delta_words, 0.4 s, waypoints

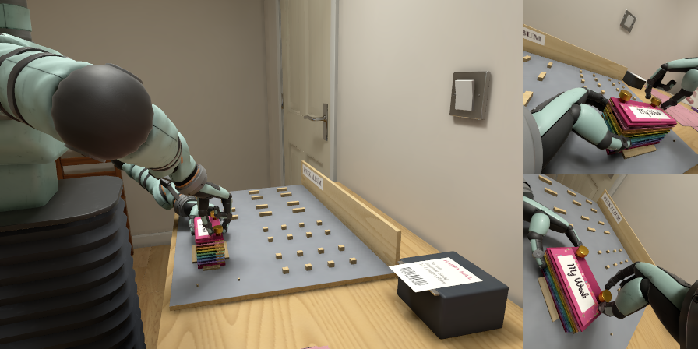R -106 299 685, 0 100 1, 82 0 57, 12, tips 9 23 105, 17 58 105, 6 37 56. L -143 346 780, 17 34 -92, -98 0 -18, 51, tips 13 -6 105, 18 -70 105, 4 -70 105. Base. Camera 392, -1 27 96, 100 4 0

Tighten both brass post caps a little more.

R right 0 close 12t498516498i503485497m500500502 L right 0 tipaway 0 close 15t501484499i498512499m500507499 B500500500
